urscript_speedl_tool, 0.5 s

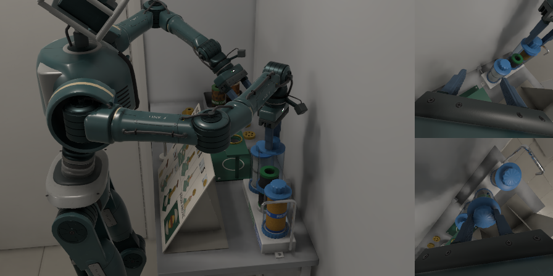R 181 788 1276, 0 100 -1, -47 -1 -88, 43. L 128 780 1511, 60 67 -44, -58 -1 -81, 77. Base. Camera 1070, 0 52 85, 100 1 0

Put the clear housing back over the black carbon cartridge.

speedl(in_tool([0.000, -0.001, 0.110, 0.00, 0.00, -0.32]), a=5) # right
rq_move(181) # right
speedl(in_tool([0.000, 0.000, 0.000, 0.00, 0.00, 0.00]), a=5) # left
rq_move(77) # left
set_base([0.000, 0.000, 0.000])
